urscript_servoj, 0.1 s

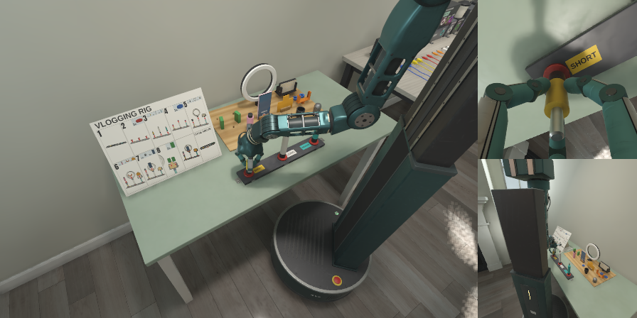R joints -12 -2 84 -24 -48 -141, 417 40 68, 0 0 -100, -96 28 0, 20, tips 0 -18 152, 15 9 151, -17 10 152. Torso joints 838. Base. Camera 303 674 846, 16 -64 -76, -97 -24 0
servoj([-0.2160, -0.0393, 1.4709, -0.4170, -0.8423, -2.4599])
rq_move(220)
set_thumb([0.000, -0.018, 0.152])
set_index([0.015, 0.009, 0.151])
set_middle([-0.017, 0.010, 0.152])
set_torso([0.838])
set_base([0.000, 0.000, 0.0000])

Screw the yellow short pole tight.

servoj([-0.2847, 0.0099, 1.4156, -0.6290, -1.0564, -1.9966])
rq_move(247)
set_thumb([0.000, -0.004, 0.145])
set_index([-0.002, -0.002, 0.140])
set_middle([0.003, -0.002, 0.140])
set_base([0.000, 0.000, 0.0003])
